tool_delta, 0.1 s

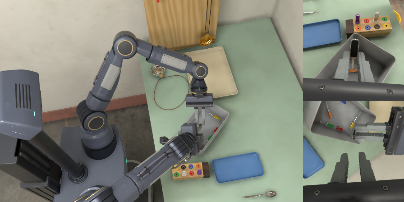R 75 1171 474, 38 74 56, -7 -57 82, 18. L 91 1248 552, 2 68 -73, -99 12 8, 13. Camera 2193, -8 88 47, 100 9 0

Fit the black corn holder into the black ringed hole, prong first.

R501499526500500500500 L511502504506511493488
